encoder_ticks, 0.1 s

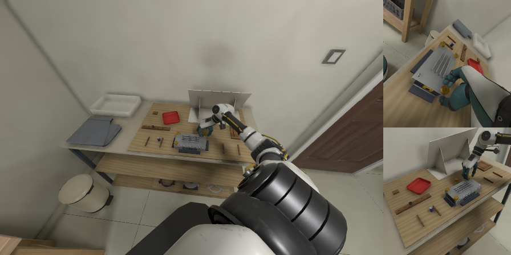R joints 10 51 81 79 -71 -54, 433 -476 80, -1 -1 -100, 72 69 -1, 31, tips 15 24 124, 24 70 125, 6 70 125, -10 40 61, -21 39 55. Torso joints 414. Base. Head -39 45. Camera 56 -58 719, 54 -44 -72, -63 -78 0
2158,2631,2974,2946,1238,1430,31,15,24,124,24,70,125,6,70,125,-10,40,61,-21,39,55,414,0,0,2048,1604,2565

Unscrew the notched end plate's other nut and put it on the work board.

2037,2664,3097,2834,1410,1757,32,15,24,124,24,70,125,6,70,125,-10,41,62,-21,39,57,414,0,0,2048,1605,2564
